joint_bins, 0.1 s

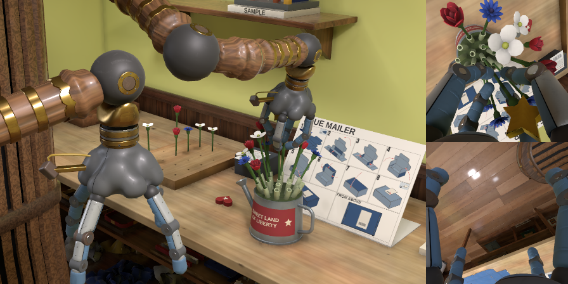R joints 66 61 -97 130 62 -103 -27, 497 -234 327, 0 0 -100, 0 100 0, 195, tips 0 -110 179, 109 0 179, 0 109 179, -109 0 179. L joints -33 71 105 114 -82 -75 -76, 467 504 281, -24 20 -95, -97 -12 22, 22, tips 0 21 179, 21 0 179, 0 -21 179, -21 0 179. Torso joints 581. Camera 1037 -911 816, -46 82 -34, 87 49 2

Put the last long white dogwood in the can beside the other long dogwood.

128 128 128 128 128 128 128 255 128 128 128 128 128 128 128 128 128 128 128 128 125 129 127 127 126 127 132 30 128 128 128 128 128 128 128 128 128 128 128 128 128
